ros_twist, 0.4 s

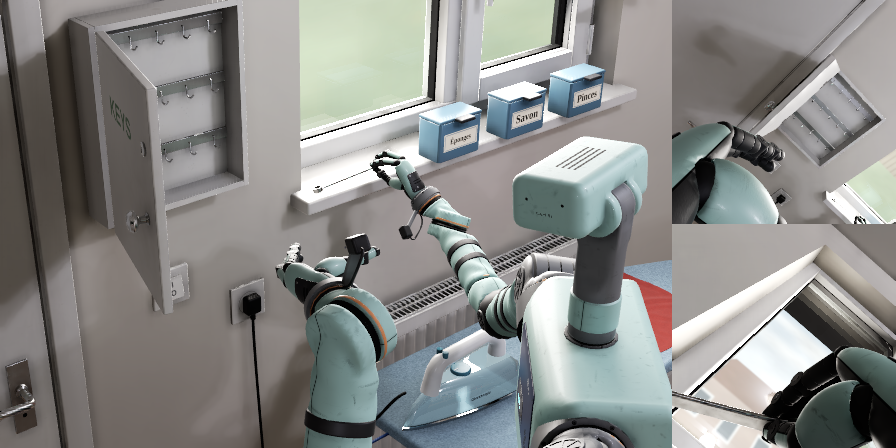R 321 -839 1271, 80 -59 -10, 8 -6 100, 0, tips 12 35 103, 18 45 105, 4 48 106. L 322 106 1575, -31 -95 -5, -93 30 21, 81, tips 13 10 103, 18 -89 104, 3 -89 105. Camera 217 1198 2167, 8 -89 -45, -100 -9 0

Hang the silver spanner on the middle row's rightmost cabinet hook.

right_twist: {linear: {x: -0.001, y: 0.000, z: 0.005}, angular: {x: -0.01, y: -0.01, z: 0.00}}
right_gripper: {position: 0.000}
right_thumb: {thumb_x: 0.000, thumb_y: 0.000, thumb_z: 0.000}
right_index: {index_x: 0.000, index_y: 0.000, index_z: 0.000}
right_middle: {middle_x: 0.000, middle_y: -0.003, middle_z: 0.000}
left_twist: {linear: {x: -0.001, y: 0.000, z: 0.001}, angular: {x: 0.00, y: 0.00, z: 0.00}}
left_gripper: {position: 0.081}
left_thumb: {thumb_x: 0.000, thumb_y: 0.000, thumb_z: 0.000}
left_index: {index_x: 0.000, index_y: 0.000, index_z: 0.000}
left_middle: {middle_x: 0.000, middle_y: 0.000, middle_z: 0.000}
